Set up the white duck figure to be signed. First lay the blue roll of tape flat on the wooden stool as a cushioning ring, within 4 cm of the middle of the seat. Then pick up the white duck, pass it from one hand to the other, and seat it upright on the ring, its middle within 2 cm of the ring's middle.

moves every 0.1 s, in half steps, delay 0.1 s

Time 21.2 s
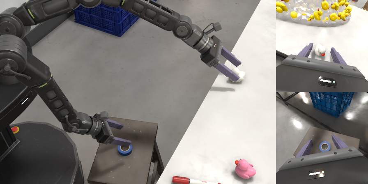C546 R478766446567569527538500407080e403639421 L585702469578558476471500404074e452636501

hold
L498496500500500500460
L498496500500500500460
L496498499500500500460
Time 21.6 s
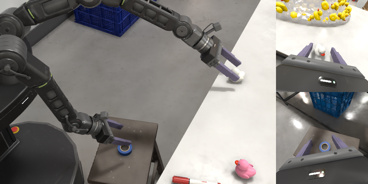C546 R478766446567569527538500407080e403639421 L585702469578558476471500404074e452636501

L496498499500500500460
L498496500500500500460
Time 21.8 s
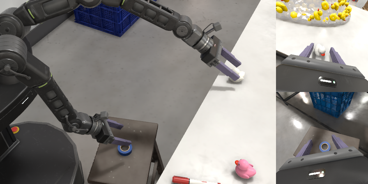C546 R478766446567569527538500407080e403639421 L585702469578558476471499404063e452636501

L498496500500500500460
L498498498500500498460
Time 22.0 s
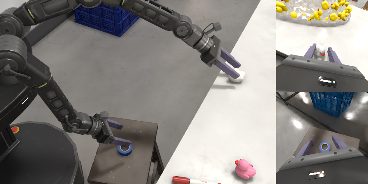C546 R478766446567569527538500407080e403639421 L585702470578558476471499404045e452636501

L498498498500500498465
hold
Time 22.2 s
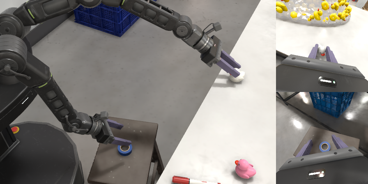C546 R478766446567569527538500407080e403639421 L585702469578557476471499404031e452636501

hold
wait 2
R497492496500496500490 L494484501
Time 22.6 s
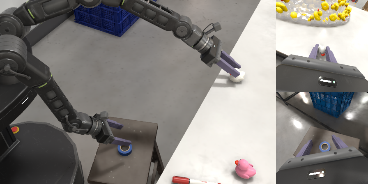C546 R478766446567569527538500407080e403639421 L585702469578557476471499404030e452636501

R497484492502492498500 L488470500502504500500
R497476490501488494500 L475456498502512502500
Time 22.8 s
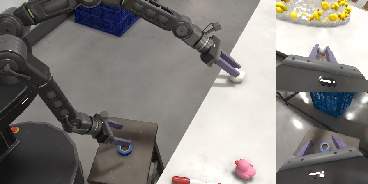C546 R478765446566570528539500408080e403639420 L585701470578557476471499404030e452635501

R497470490501482490500 L463456497502520502500
R496468488500476488500 L445466494502528502500
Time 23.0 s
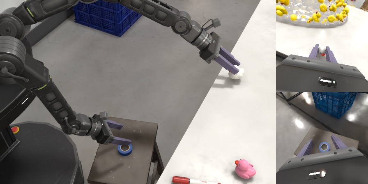C546 R478763444566568531543499410071e403637417 L582697469577558474467500405030e450632504

R496466486502474488500 L428482488503534504500
R494468487502474488500 L417498484501536504500
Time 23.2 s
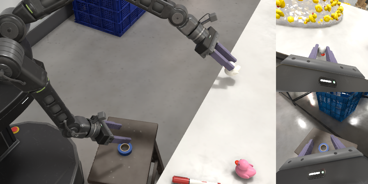C546 R478760443566565537551497414070e403636412 L577693469574559467458501409030e447629510

R494470489501474490500 L409512483501538504500
R494470489501476492500e495490466 L402524482503538504500
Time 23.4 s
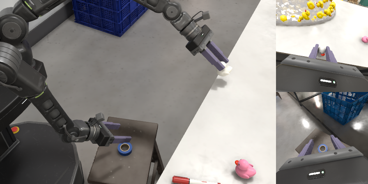C546 R477756442565562544559495419070e403635406 L568693467568560458447501415030e443627518

R492472489501476494500 L398530481503538504500
R492474487501478494500 L396538479501538504500
